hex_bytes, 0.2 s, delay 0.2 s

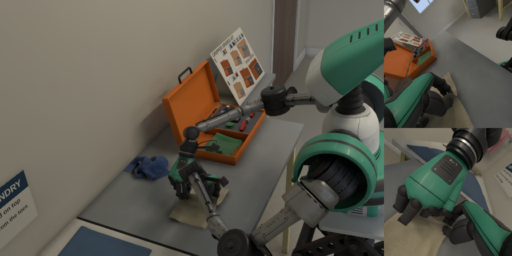R -83 1001 1215, 1 100 -1, -42 0 -91, 1, tips 16 41 122, 23 57 125, 6 57 124, -10 43 56, -22 42 51. L 7 1000 1174, 1 100 0, -43 0 -90, 1, tips 16 -42 122, 23 -59 125, 6 -58 124, -10 -43 56, -22 -42 51. Base. Camera 1838, -3 51 86, 100 6 0

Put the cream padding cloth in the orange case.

7C380E6F6800800800FFF8008008008008008007FB7F38018008008008008008007D081F6F7800800800FFF7FE7F37F77FE8077F18058147F5800800800800800800800800800
